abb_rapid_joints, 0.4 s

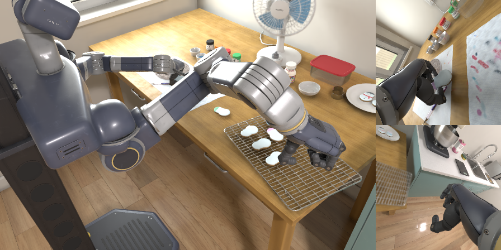R joints 10 112 61 90 -78 -104 -63, 349 -539 290, -1 0 -100, 82 -57 -1, 32, tips 15 15 108, 15 80 110, 6 43 74, -10 40 66, -21 39 59. L joints 46 69 -89 96 16 -92 67, 567 296 10, 8 36 -93, -88 -41 -24, 20, tips 16 -21 106, 17 -69 108, 6 -43 73, -10 -40 65, -22 -39 59. Torso joints 396. Camera -77 -774 778, 41 65 -64, 81 -59 -7
T_ROB_R: MoveAbsJ [9.8,112.3,61.1,89.6,-78.2,-103.6,-63.2], vmax, fine, tool0;
T_ROB_R: g_MoveTo 32.0;
T_ROB_R: Set_thumb [15.3,14.5,108.0];
T_ROB_R: Set_index [15.4,79.8,109.5];
T_ROB_R: Set_middle [6.2,43.4,74.2];
T_ROB_R: Set_ring [-9.6,39.8,66.2];
T_ROB_R: Set_little [-21.5,38.8,59.2];
T_ROB_L: MoveAbsJ [46.4,69.0,-89.1,96.2,15.8,-92.3,67.2], vmax, fine, tool0;
T_ROB_L: g_MoveTo 19.9;
T_ROB_L: Set_thumb [16.4,-21.3,106.3];
T_ROB_L: Set_index [17.0,-68.9,107.5];
T_ROB_L: Set_middle [6.3,-43.5,73.4];
T_ROB_L: Set_ring [-9.8,-39.7,65.3];
T_ROB_L: Set_little [-21.5,-39.0,58.7];
Set_torso [395.9];

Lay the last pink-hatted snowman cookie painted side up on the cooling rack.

T_ROB_R: g_MoveTo 32.5;
T_ROB_R: Set_thumb [15.7,14.4,107.9];
T_ROB_R: Set_index [15.0,79.6,109.5];
T_ROB_R: Set_middle [6.2,43.4,74.3];
T_ROB_R: Set_ring [-9.6,39.7,65.6];
T_ROB_R: Set_little [-21.2,39.4,58.4];
T_ROB_L: MoveAbsJ [47.3,69.6,-85.6,97.2,19.9,-92.0,64.7], vmax, fine, tool0;
T_ROB_L: g_MoveTo 3.5;
T_ROB_L: Set_thumb [17.4,-25.3,105.3];
T_ROB_L: Set_index [18.0,-64.0,106.6];
T_ROB_L: Set_middle [6.3,-43.5,68.7];
T_ROB_L: Set_ring [-9.8,-39.7,61.0];
T_ROB_L: Set_little [-20.4,-40.0,54.4];
